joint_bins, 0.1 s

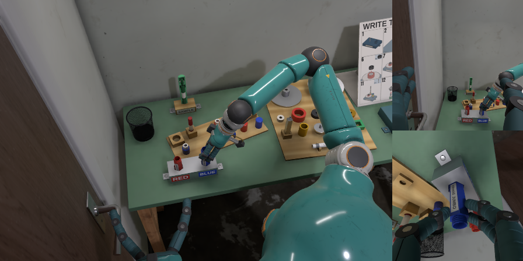R joints 135 69 -91 124 91 -63 -29, 481 -65 111, 38 25 -89, -45 89 6, 21, tips 0 -19 146, 12 19 147, -12 20 146. L joints -15 75 99 134 -55 41 -86, 317 295 428, 77 -63 11, -63 -78 -3, 126, tips 0 75 145, 12 -74 147, -12 -74 147. Torso joints 402. Base. Camera 11 456 1068, 45 -46 -77, -76 -65 -6

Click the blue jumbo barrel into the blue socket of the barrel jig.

126 127 127 129 124 130 130 13 128 133 126 128 125 127 128 125 127 128 128 128 128 128 128 128 255 128 128 128 128 128 128 128 128 128 128 128 128 128
